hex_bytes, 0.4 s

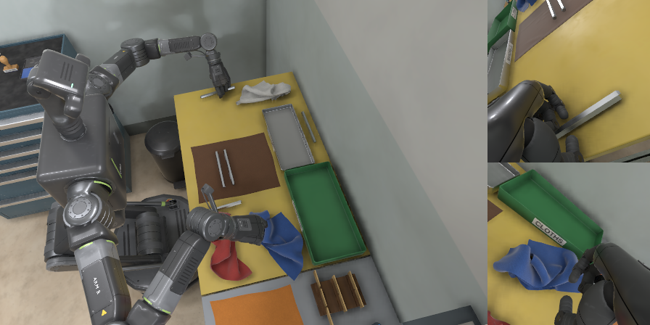R -36 907 302, -1 100 0, 97 1 23, 9, tips 17 30 107, 18 64 108, 7 43 74, -10 40 66, -21 39 59. L -173 1041 990, -1 100 0, -33 0 94, 13, tips 17 -27 107, 18 -67 108, 6 -43 74, -10 -40 66, -21 -39 59. Base. Camera 1037, -5 86 52, 100 6 0

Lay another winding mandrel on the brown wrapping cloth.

800800800800800800E6E8008008008008008008008008008008008008008008007F780180A800800800EEB8017BF7FF7FE839805800800800800800800800800800800800800
